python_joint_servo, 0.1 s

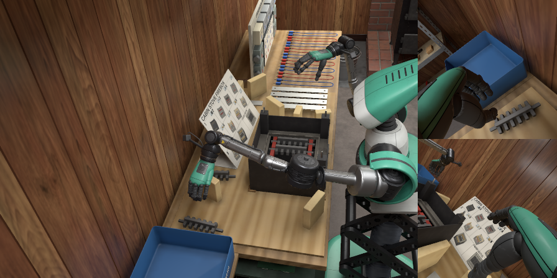R joints 25 48 53 124 99 -97 -8, 362 -362 314, 47 33 -82, 68 46 57, 96, tips 15 -12 123, 21 106 124, 4 106 125, -13 107 122, -28 104 102. L joints 116 18 -104 37 66 -95 97, 707 317 208, 16 2 -99, -15 -99 -4, 22, tips 15 -28 125, 21 -66 125, 4 -65 125, -12 -66 121, -27 -68 109. Torso joints 225. Base. Camera 258 1339 1360, 26 -73 -63, -96 -25 -11
right.servo_j([0.438, 0.846, 0.918, 2.167, 1.732, -1.696, -0.138])
right.gripper.move(0.096)
right.move_thumb(0.015, -0.012, 0.123)
right.move_index(0.021, 0.106, 0.124)
right.move_middle(0.004, 0.106, 0.125)
right.move_ring(-0.013, 0.107, 0.122)
right.move_little(-0.028, 0.104, 0.102)
left.servo_j([2.020, 0.322, -1.819, 0.653, 1.155, -1.650, 1.701])
left.gripper.move(0.022)
left.move_thumb(0.015, -0.028, 0.125)
left.move_index(0.021, -0.066, 0.125)
left.move_middle(0.004, -0.065, 0.125)
left.move_ring(-0.012, -0.066, 0.121)
left.move_little(-0.027, -0.068, 0.109)
torso.move(0.225)
base.move(0.000, 0.000, 0.000)

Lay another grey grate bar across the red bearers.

right.servo_j([0.438, 0.845, 0.918, 2.168, 1.733, -1.696, -0.137])
left.servo_j([1.955, 0.332, -1.816, 0.665, 1.129, -1.624, 1.775])
left.gripper.move(0.023)
left.move_index(0.020, -0.066, 0.126)
left.move_middle(0.004, -0.065, 0.126)
